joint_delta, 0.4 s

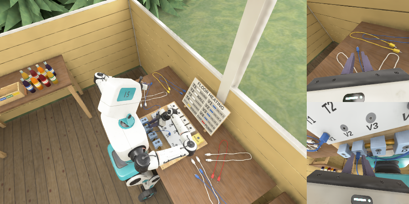R joints 77 11 -92 93 -60 71 103, 248 107 91, -61 35 -71, -49 -87 -1, 30. L joints 75 96 -101 128 19 -64 -83, 430 531 89, 60 47 -64, 62 -78 0, 27. Torso joints 346. Base. Camera 28 -599 1383, 22 56 -80, 88 -46 -8

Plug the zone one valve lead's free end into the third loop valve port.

R516508514498517519500500 L491470495444495529508500
